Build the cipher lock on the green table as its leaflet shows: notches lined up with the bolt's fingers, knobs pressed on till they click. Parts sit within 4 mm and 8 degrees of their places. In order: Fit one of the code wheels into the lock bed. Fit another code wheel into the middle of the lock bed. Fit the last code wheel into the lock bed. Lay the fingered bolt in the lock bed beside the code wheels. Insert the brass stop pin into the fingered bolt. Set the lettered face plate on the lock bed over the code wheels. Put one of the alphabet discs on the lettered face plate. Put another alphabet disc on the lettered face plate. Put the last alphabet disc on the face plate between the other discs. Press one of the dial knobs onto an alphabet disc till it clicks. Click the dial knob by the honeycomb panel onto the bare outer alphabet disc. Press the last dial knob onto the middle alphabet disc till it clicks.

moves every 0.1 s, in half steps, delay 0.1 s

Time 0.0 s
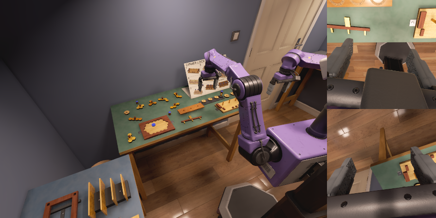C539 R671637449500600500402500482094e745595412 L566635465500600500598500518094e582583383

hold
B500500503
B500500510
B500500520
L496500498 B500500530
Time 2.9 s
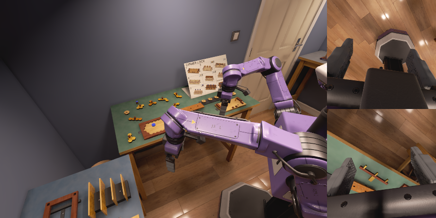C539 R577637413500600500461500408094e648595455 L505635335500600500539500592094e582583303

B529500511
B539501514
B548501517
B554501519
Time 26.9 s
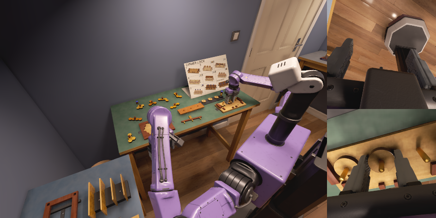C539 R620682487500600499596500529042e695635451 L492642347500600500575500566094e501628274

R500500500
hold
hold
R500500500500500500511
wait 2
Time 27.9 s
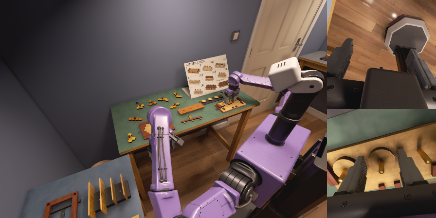C539 R620682487500600499596500529053e695635451 L492642347500600500575500566094e501628274

R512438521500522500500
R526432545500546500500
R541442571500572500500
R553464588500592500500
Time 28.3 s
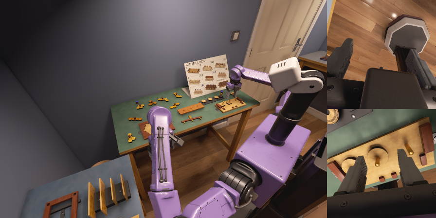C539 R624670494500600499600500504053e694631451 L491642346500600500575500566094e501628274

R555482595502602499500
R557498597502606499500
R558510599502606499500
R554526589502596499500
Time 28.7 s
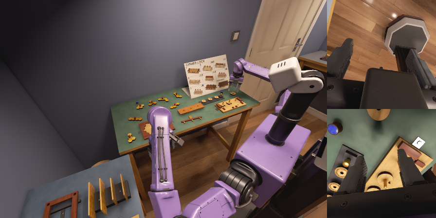C539 R634669512499600499582500442053e691630452 L492642347500600500575500566094e501628274

R545544576502580499500
R532550553502558499500
R518548529502534499500
R506534513500516500500
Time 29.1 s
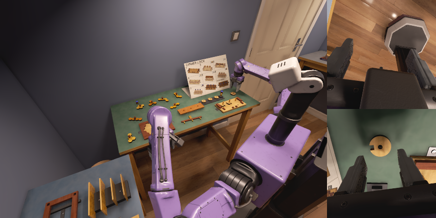C539 R641677522500600499552500414053e689631454 L492642347500600500575500566094e501628274

hold
hold
hold
R501516497502502499507
R502532496502504499500
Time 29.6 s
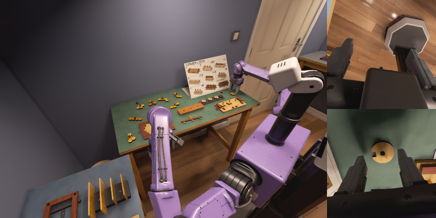C539 R641679523500600499550500413053e689632454 L492642347500600500575500566094e501628274

R502540496500504500500
R501536497
R500524500
hold
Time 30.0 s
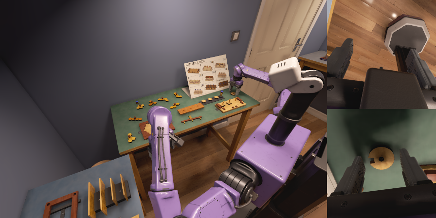C539 R641685522500600500548500412060e690634454 L492642347500600500575500566094e501628274

hold
hold
R500500500500500500460
R500500500500500500460
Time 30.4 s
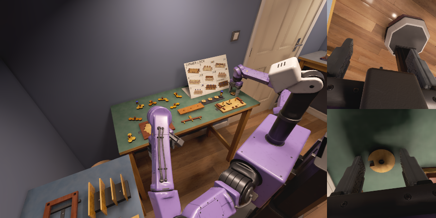C539 R641686522500600500548500412060e690634454 L492642347500600500575500566094e501628274

R500500500500500500460
R500500500500500500490
R500498500500500500490
R500486500500500500490
R501470497500496500500
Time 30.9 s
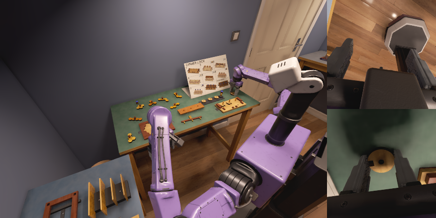C539 R641686522500600500548500412042e690634454 L492642347500600500575500566094e501628274

R500452493500476500500
R498442487500450500500
R495444482500422500500
R493454476502404499500
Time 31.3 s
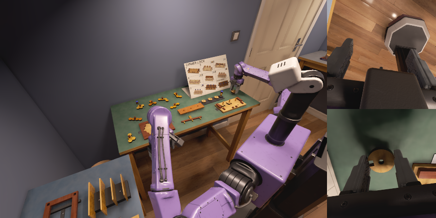C539 R641679521500600500559500420042e690632454 L492642347500600500575500566094e501628274

R492464471500394500500
R494472470500390500500
R495476467499390498500
R493482466499390498500
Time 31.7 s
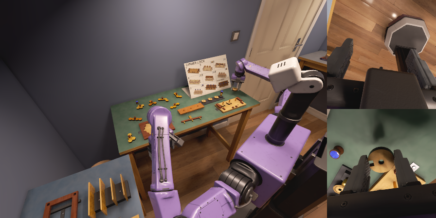C539 R640671517500600500596500471042e692630452 L492642347500600500575500566094e501628274

R491486465500390500500
R491490465500390500500e516512491
R492492464500390500500e514520495
R492494464499390498500e512522497
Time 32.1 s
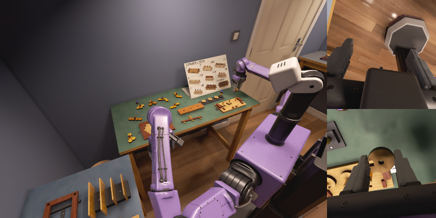C539 R638668510500600500588500547042e695632450 L491642347500600500575500566094e501628274

R492496464499390498500e511524498
R491498462499390498500
R491500458498390501500
R490500456498390501500
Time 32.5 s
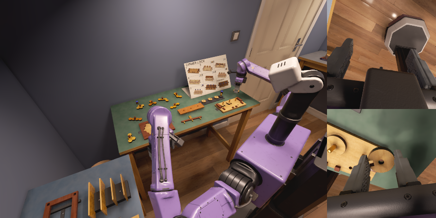C539 R637668504500600500545500589042e697635450 L492642347500600500575500566094e501628274

R491506455497396499500
R491510458499406498500
R493516466500432500500
R494518477500460500500
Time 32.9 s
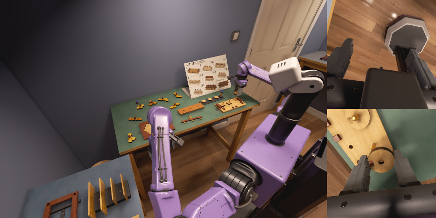C539 R635669495500600500475500597042e700640448 L492642347500600500575500566094e501628274

R498514487500482500500
hold
hold
hold
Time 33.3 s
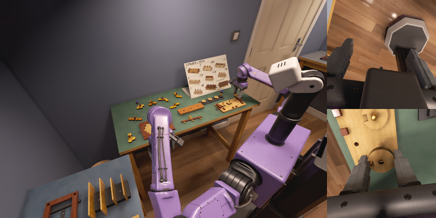C539 R635671493500600500463500593042e700641447 L492642347500600500575500566094e501628274

R500504500
R499508503
R499516503499500498500
R499520503
R500522500
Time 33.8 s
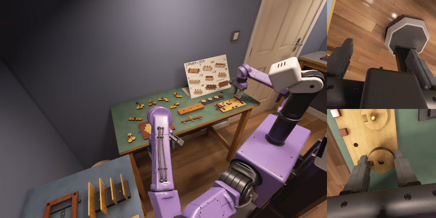C539 R634673493501600500463500593042e700642448 L492642347500600500575500566094e501628274

R500524500
R500524500
R500524500
R500524500
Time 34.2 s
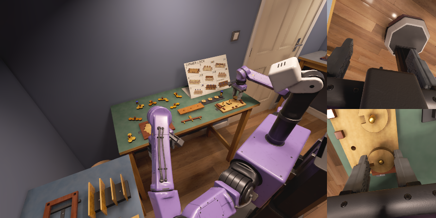C539 R634677493501600500463501593042e701643447 L492642347500600500575500566094e501628274

R500524500
R500522500
R500518500
R500512500
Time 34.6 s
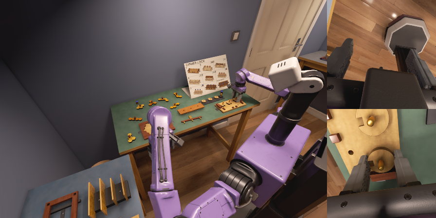C539 R634682493501600500463501593042e701645447 L492642347500600500575500566094e501628274

hold
hold
hold
R500500500500500500511
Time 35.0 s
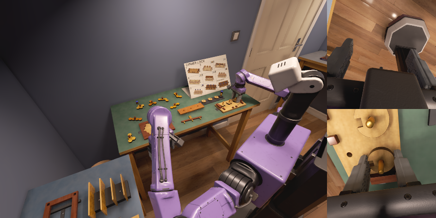C539 R634683493501600500463501593042e702646447 L492642347500600500575500566094e501628274

hold
hold
hold
R500492500
R500478500
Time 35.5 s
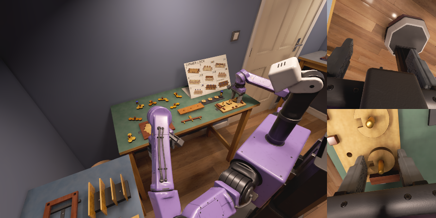C539 R634683493501600500463501593053e702646447 L492642347500600500575500566094e501628274

R488454493
R466432482
R431428467e465426519
R400444452500502500500e448418526
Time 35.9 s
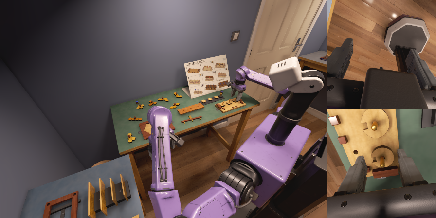C539 R631674491501600500463500593053e700641448 L492641347500600500575500566094e501628274

R374470440500504500500
R361488435
R357498433499504503500
R357502433499504503500
